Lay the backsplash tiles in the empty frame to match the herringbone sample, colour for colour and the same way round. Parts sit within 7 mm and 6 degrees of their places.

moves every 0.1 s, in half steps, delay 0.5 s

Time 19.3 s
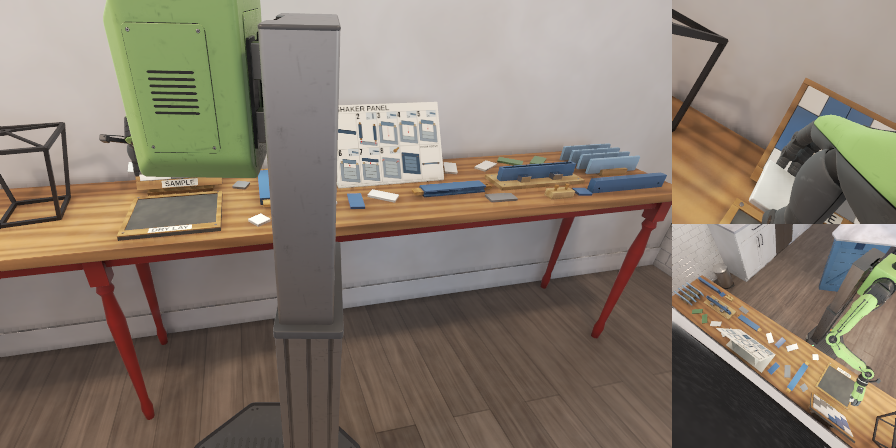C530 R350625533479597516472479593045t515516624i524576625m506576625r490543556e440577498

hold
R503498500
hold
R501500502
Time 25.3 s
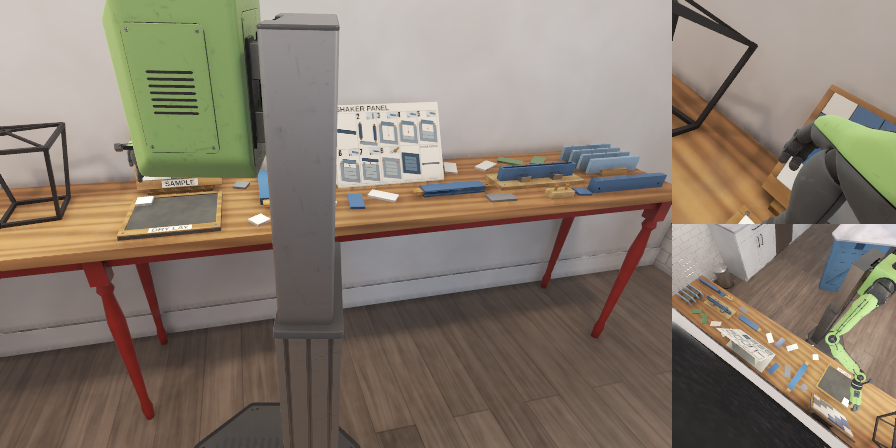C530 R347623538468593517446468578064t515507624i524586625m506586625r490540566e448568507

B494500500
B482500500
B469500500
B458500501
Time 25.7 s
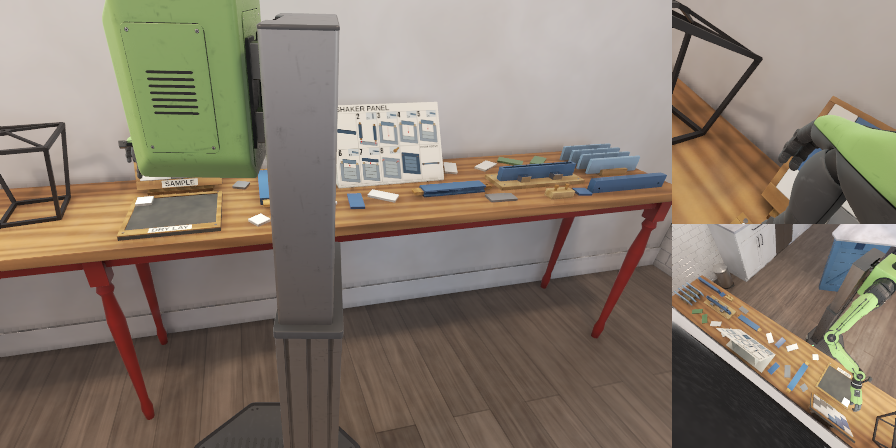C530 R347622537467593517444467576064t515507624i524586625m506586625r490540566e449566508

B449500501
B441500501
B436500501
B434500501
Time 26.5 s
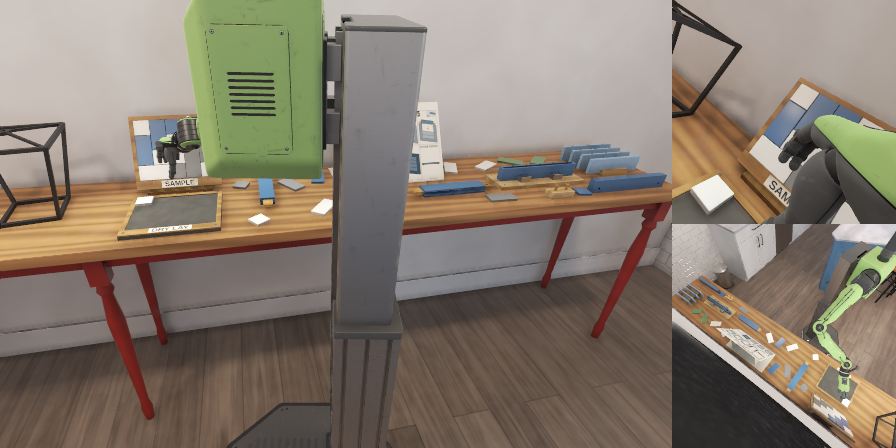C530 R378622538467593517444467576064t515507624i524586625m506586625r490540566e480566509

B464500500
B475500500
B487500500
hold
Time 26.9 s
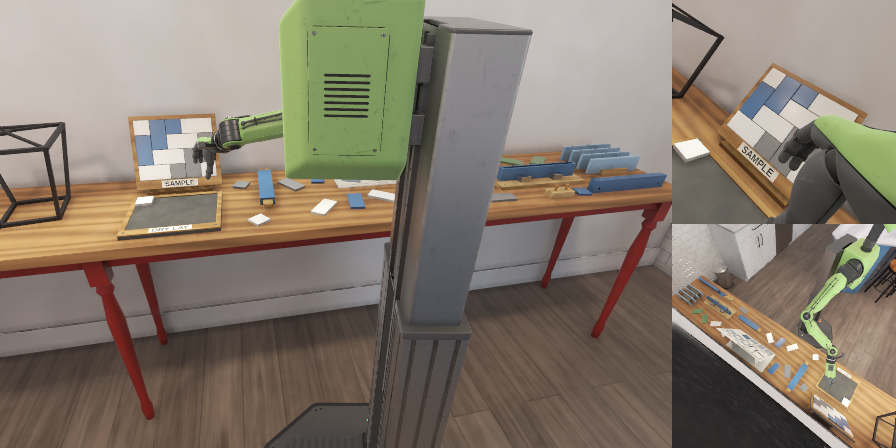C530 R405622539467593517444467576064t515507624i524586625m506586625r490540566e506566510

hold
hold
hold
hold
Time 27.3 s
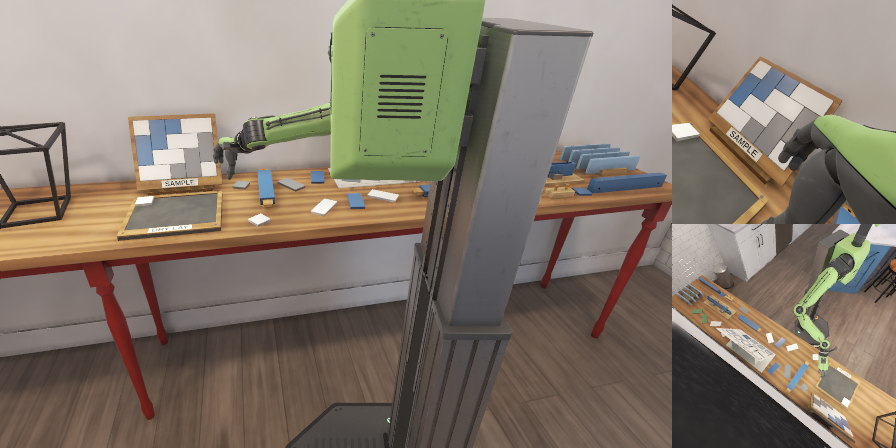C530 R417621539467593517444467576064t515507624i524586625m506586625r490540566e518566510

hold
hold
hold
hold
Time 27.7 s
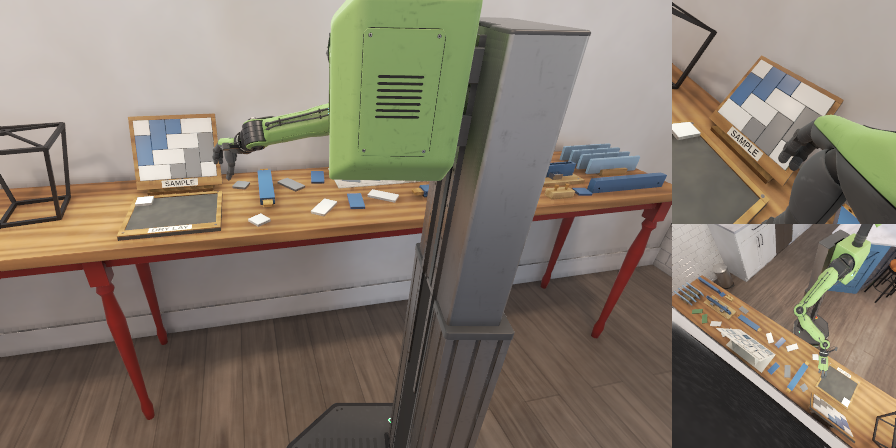C530 R416622539467593517444467576064t515507624i524586625m506586625r490540566e518566510

R512504514506486498500
R520510527510472494500
R527512532512466492500
R526512528511466491500
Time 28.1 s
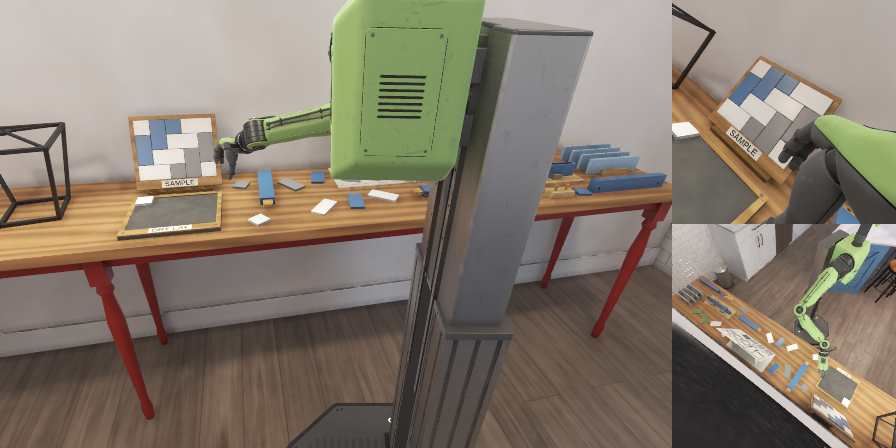C530 R416622539467593517444467576064t515507624i524586625m506586625r490540566e518566510

R528510524509466489500
R531510518509466489500
R534510516507466489500
R537510516505466488500
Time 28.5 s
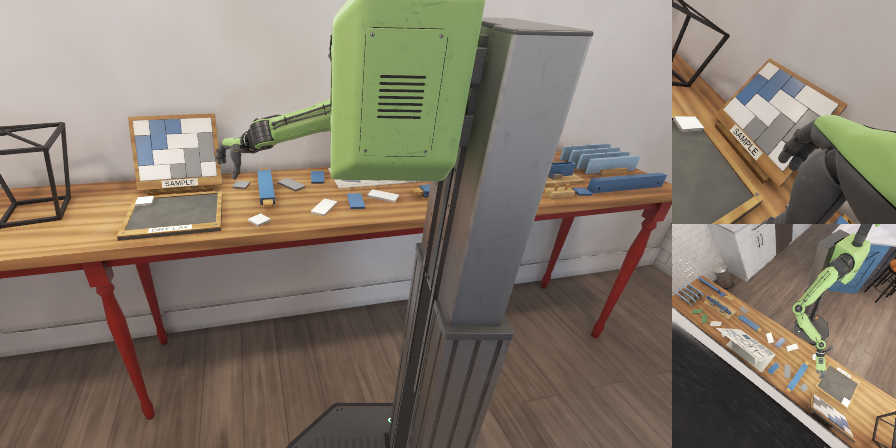C530 R420624544468593517431465564064t515507624i524586625m506586625r490540566e521560514

R541510515502466487500
R546510511501466486500
R550512510501466486500
R556512510500466484500
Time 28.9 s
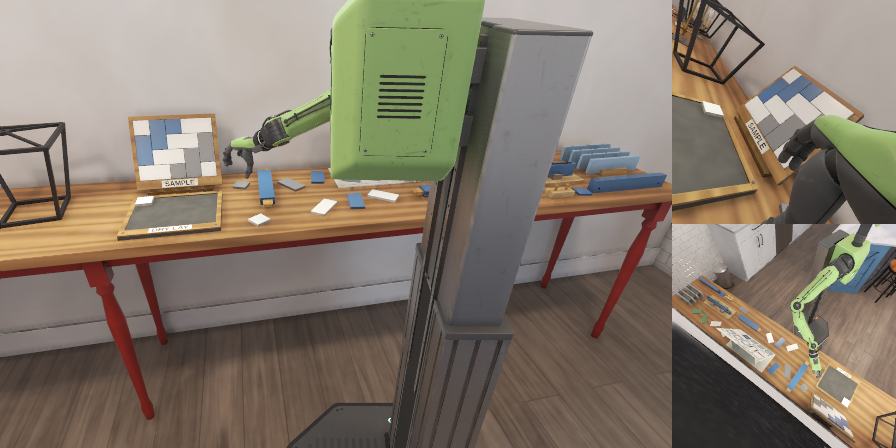C530 R426626548471594515415467542064t515507624i524586625m506586625r490540566e523551518

R567514511497466484500
R578514512496468483500
R590516513494470484500
R597516512494472484500
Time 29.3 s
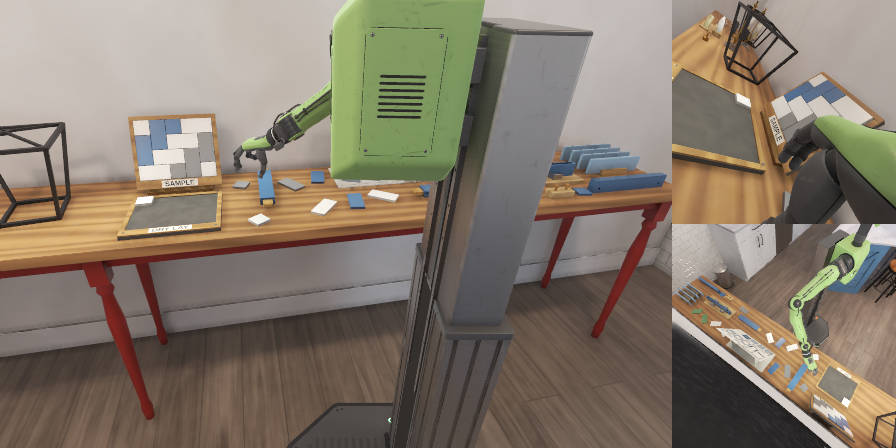C530 R436629551477597510405475518064t515507624i524586625m506586625r490540566e523543521

R601516511493478485500
R601514511492482488500
R603512510492486491500
R603512507492490491500
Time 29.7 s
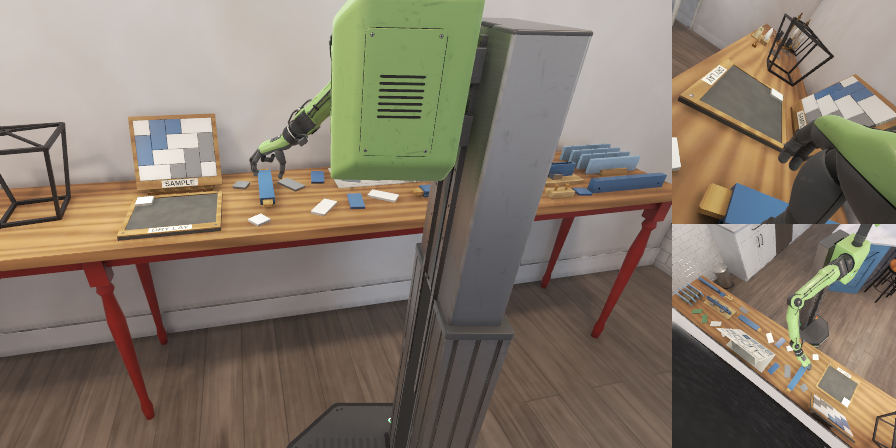C530 R453632554487599504401487495064t515507624i524586625m506586625r490540566e523538522

R605514506494494492500
R603514504496496495500
R603514501496498495500
R602512497
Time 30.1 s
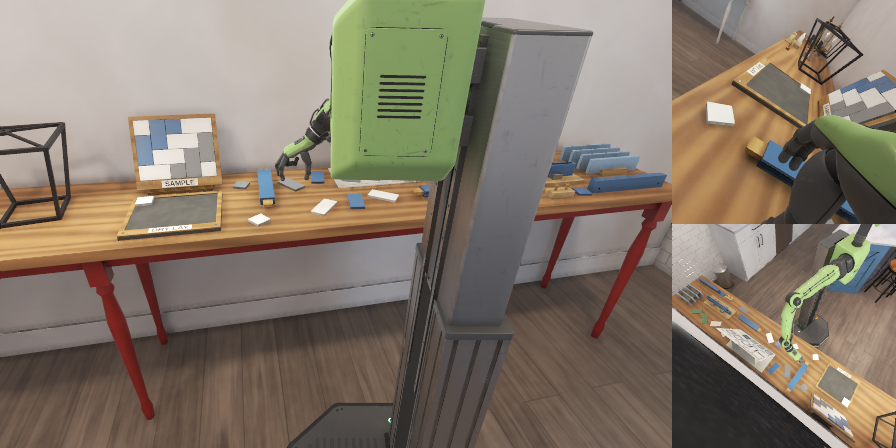C530 R475635556495600497402495481064t515507624i524586625m506586625r490540566e527538521

R600512494496500498500
R593510492
R577510492
R559506492499502498500
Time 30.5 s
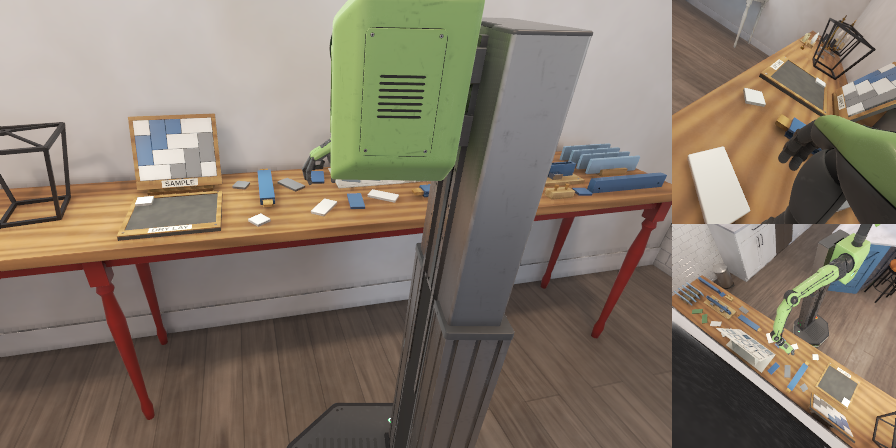C530 R497638557499600493403498478064t515507624i524586625m506586625r490540566e535541519

R533504493
hold
hold
hold
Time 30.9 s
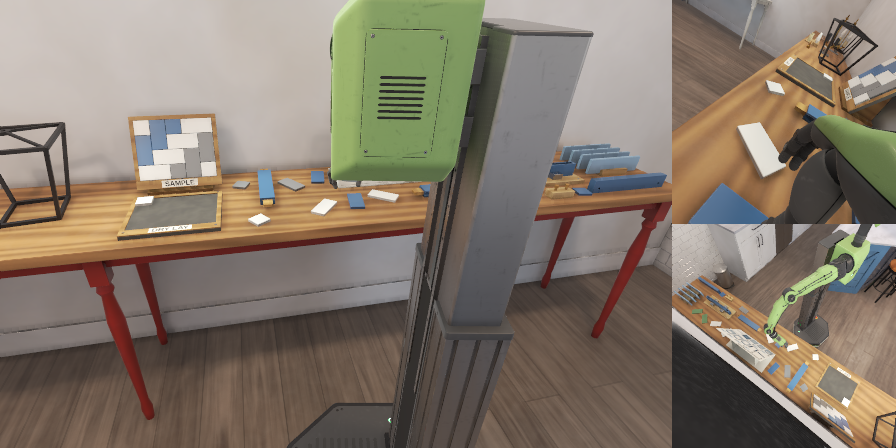C530 R517641556499600492403498478064t515507624i524586625m506586625r490540566e542545516

hold
R500526497506510500500
R502552496511520501500
R502556496514518501500
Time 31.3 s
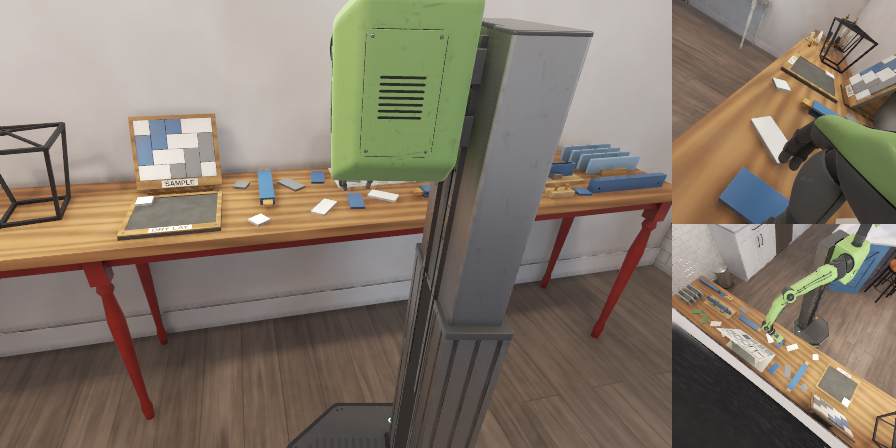C530 R521641555500600491402498479064t515507624i524586625m506586625r490540566e544546515

R500544497514510501500
R499524498
R499508498503502500500
R500500500
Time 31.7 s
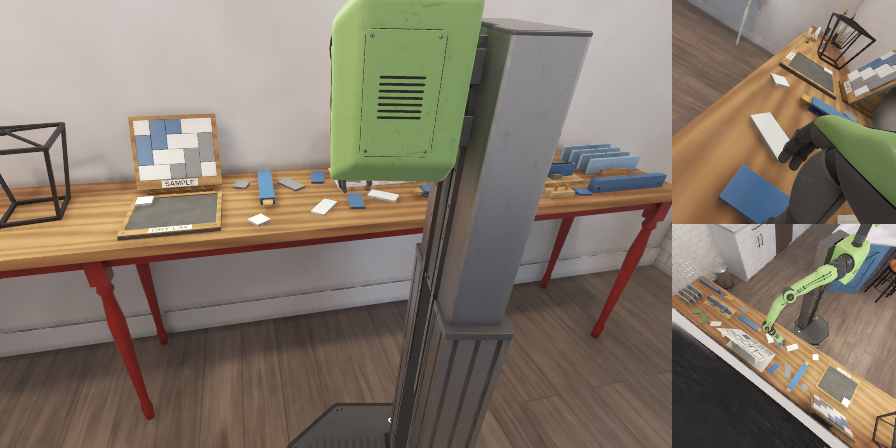C530 R521647554499600494401498485064t515507624i524586625m506586625r490540566e546549513

hold
hold
hold
R500500500t500508500i500491500m500492500
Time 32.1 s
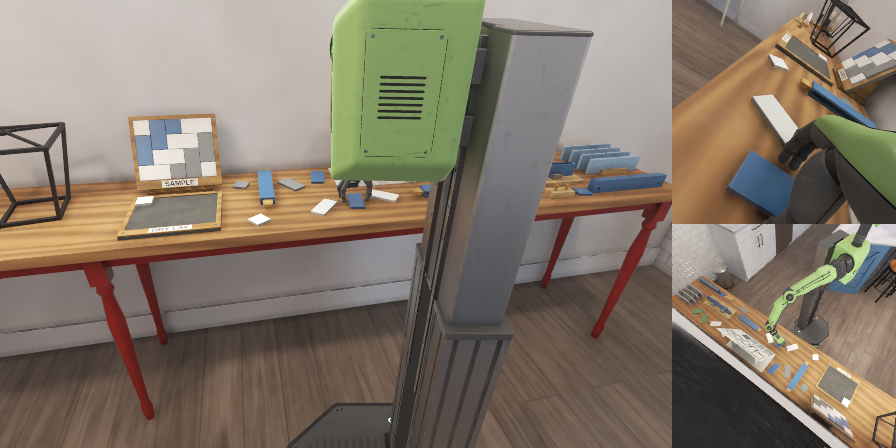C530 R521653554499600501401499490064t515507624i524586625m506586625r490540566e548553511

R500502500503500500500t500512500i500487500m500488500
R500504500t500511500i500489500m500488500
Rt500502500i500499500m500499500
R500502497t501507499i499499500m500499499r500501498
R500502497500502500500t501513498i499496499m500497498r500500497
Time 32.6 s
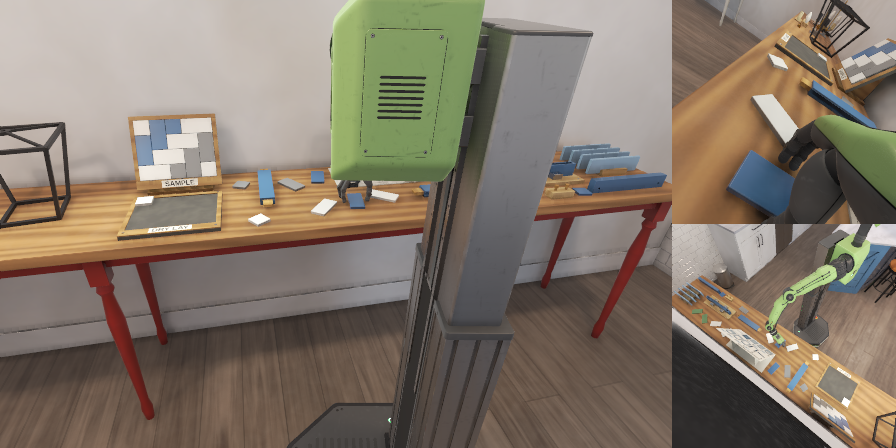C530 R521653554499600501400499490060t515509625i524584625m506584625r490540566e548553511

R500502500t502513498i499495499m500495498r500500497
R499498498500500500500t502515498i499492499m500492499r500500497
R497484500497492500500r500500497
R497468503496484501500t501514498r500500497
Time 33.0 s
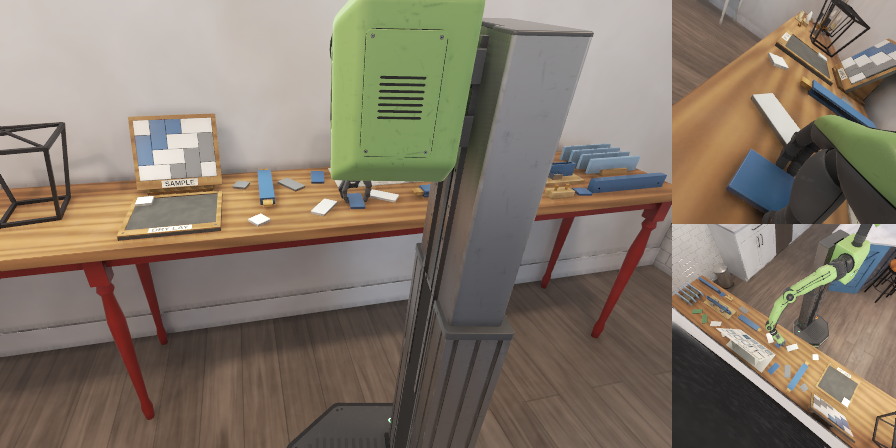C530 R521653555499600502401499490048t514515625i524577625m506578625r490540565e548553511

R494462508501476504500r500501497
R488466510508468506500
R486470512514466507500
R485476513516466507500t500514498i500492499r500501498
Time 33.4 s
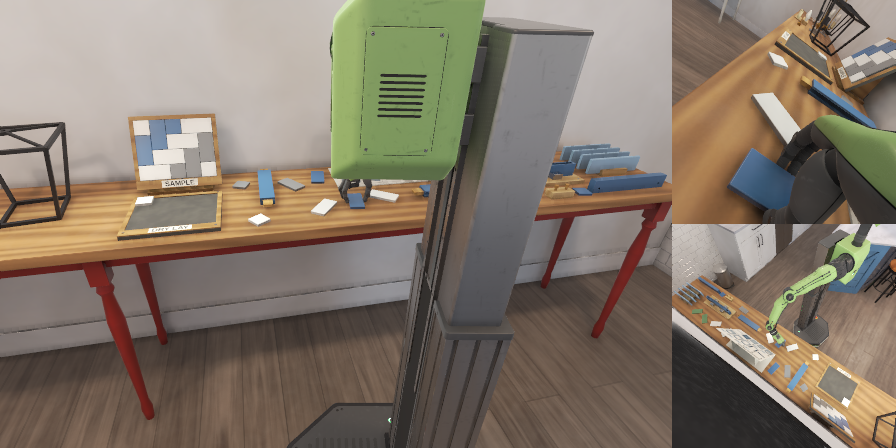C530 R521652554499600501401499489045t515516624i523577625m507577625r490540561e548552511

R485478513516466507500
R485478513516466507500
R485478513518466509500
R485478513518466509500
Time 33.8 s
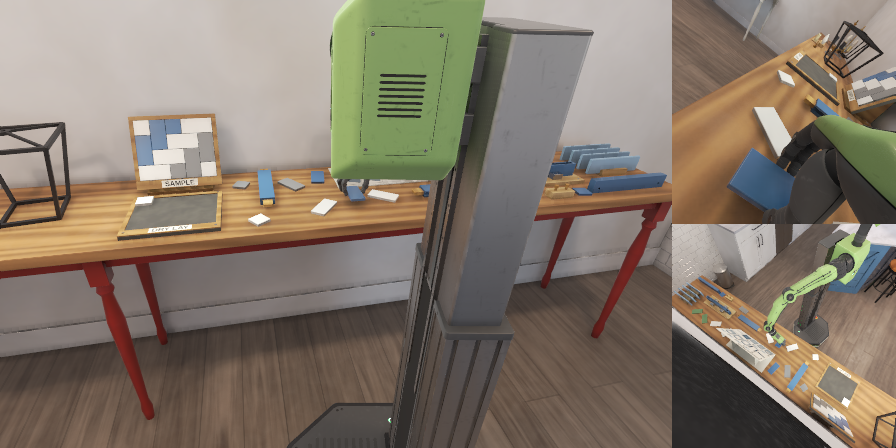C530 R519645557494600505405496468045t515516624i523577625m507577625r490541558e545548514

R486478514519466507500
R486478514519468507500
R488480513518468509500
R486480512516470507500
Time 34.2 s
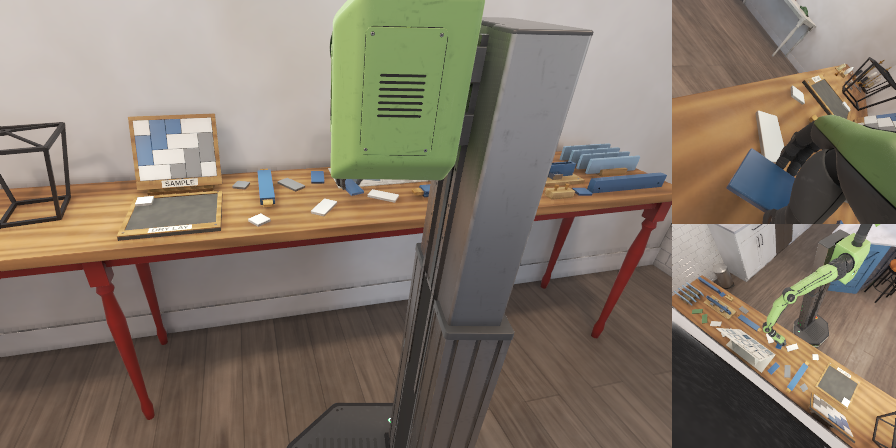C530 R515640560486598516417497445045t515516624i524576625m507577625r490542556e542546516

R491488508511480504500
R497496503
hold
hold
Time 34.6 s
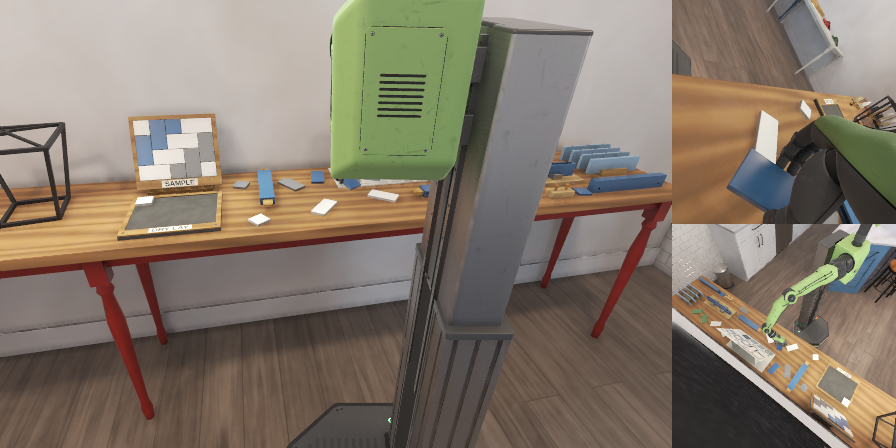C530 R512636563475594525433502426045t515516624i524576625m507577625r490542556e540544517

B501500497
B502500489
B503500484
B503500487
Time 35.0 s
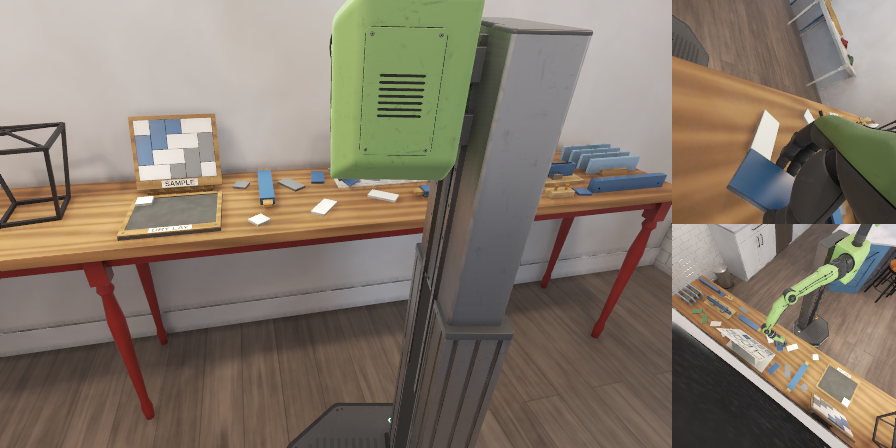C530 R511634565471592527439505421045t515516624i524576625m507577625r490542556e539543518

B506500495
B517500500
R497500500500500500500 B532500501
B546500500
B555500500
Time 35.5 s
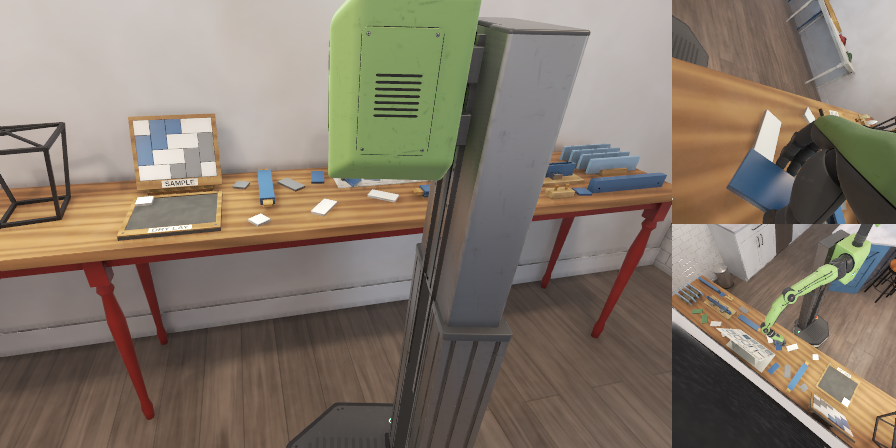C530 R515634565472592528437505423045t515516624i524576625m507577625r490542556e542543518

B559500500
B558500500
B552500500
B542500500
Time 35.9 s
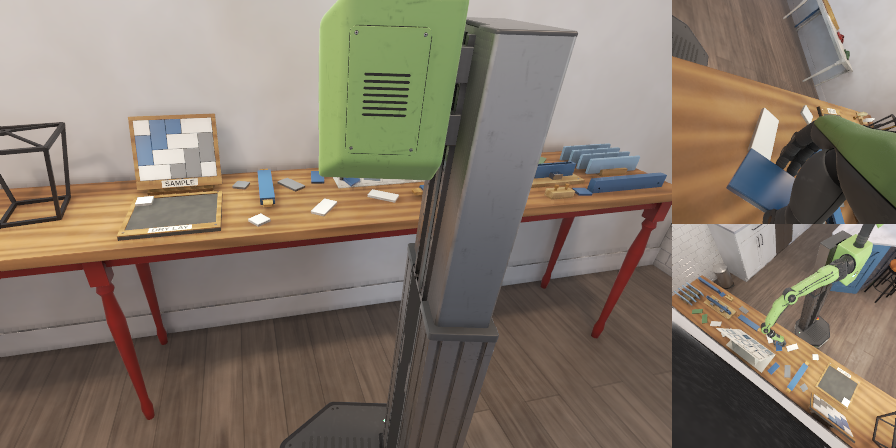C530 R507634565472592528436504423045t515516624i524576625m507577625r490542556e530543518

B529500500
B514500500
R507498499 B504500505
B502500516
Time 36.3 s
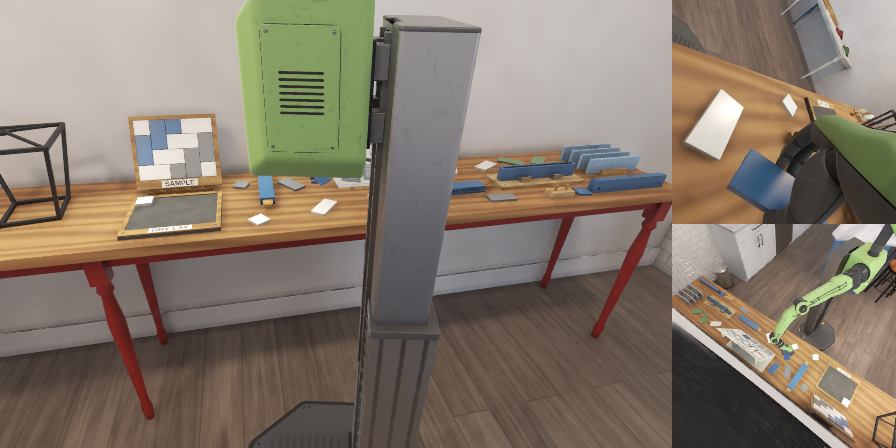C530 R481634565472592528436505423045t515516624i524576625m507577625r490542556e505543518

B505500530
R492500499 B509500544
B512501555
R493498498 B514501564
